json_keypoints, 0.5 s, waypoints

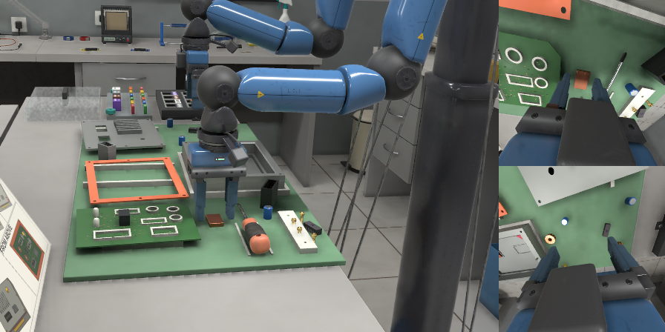R 446 -240 978, 0 0 -100, 0 -100 0, 94. L 469 245 892, 0 0 -100, -100 -5 0, 44. Base. Camera 637 1238 1342, -21 -92 -34, -98 20 5
{"right": {"points": [446.3, -240.1, 1097.8, 446.2, -183.1, 977.8, 446.3, -297.1, 977.8]}, "left": {"points": [469.1, 245.2, 1011.9, 437.6, 243.3, 891.8, 501.2, 246.5, 892.0]}, "base": [0.0, 0.0, 0.000]}

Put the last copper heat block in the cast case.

{"right": {"points": [446.5, -239.9, 1097.7, 446.4, -182.9, 977.7, 446.4, -296.9, 977.8]}, "left": {"points": [469.3, 245.1, 1007.3, 457.8, 244.3, 887.3, 481.5, 245.5, 887.4]}}
